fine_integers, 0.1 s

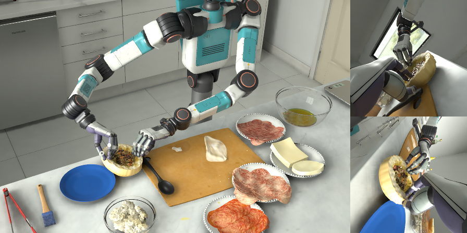R 287 -596 72, 56 -20 -81, 34 94 1, 6, tips 15 37 123, 21 60 122, 4 56 122, -12 52 119, -28 54 107. L 291 -470 42, 20 -62 -76, 2 78 -63, 24, tips 15 -29 122, 21 -69 123, 4 -67 123, -13 -66 120, -28 -67 108. Camera 1549 -1045 1158, -71 42 -56, 49 87 2
28741,-59576,7168,4353,24798,-1342,597,1505,3677,12254,2090,5958,12219,362,5590,12238,-1239,5223,11923,-2769,5426,10707,29087,-47042,4189,-674,27703,-9827,2353,1539,-2943,12194,2088,-6861,12332,369,-6730,12319,-1260,-6570,12043,-2829,-6708,10820

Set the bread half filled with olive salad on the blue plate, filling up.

28745,-59568,7205,4353,24802,-1351,261,1521,3886,12196,2074,5712,12119,409,5584,12204,-1241,5263,11924,-2761,5420,10723,29164,-47046,4492,-669,27710,-9812,3968,1488,-1984,12207,2074,-7400,12334,368,-7397,12288,-1202,-7374,11982,-2800,-7542,10780
